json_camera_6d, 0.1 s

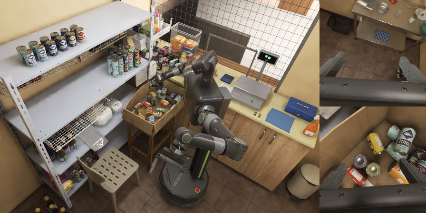R -42 -190 2294, -18 31 93, 97 -12 22, 106. L 16 316 1038, -44 89 9, -88 -45 15, 110. Camera 2436, 7 -71 -70
{"right": {"position": [-0.042, -0.190, 2.294], "rotation": [-0.182, -0.943, 0.279, 0.967, -0.120, 0.224], "gripper": 0.106}, "left": {"position": [0.016, 0.316, 1.038], "rotation": [-0.177, 0.010, -0.984, -0.880, -0.450, 0.154], "gripper": 0.110}}

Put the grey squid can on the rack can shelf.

{"right": {"position": [-0.047, -0.184, 2.302], "rotation": [-0.279, -0.931, 0.234, 0.930, -0.201, 0.308], "gripper": 0.072}, "left": {"position": [0.016, 0.316, 1.038], "rotation": [-0.176, 0.009, -0.984, -0.879, -0.451, 0.153], "gripper": 0.110}}
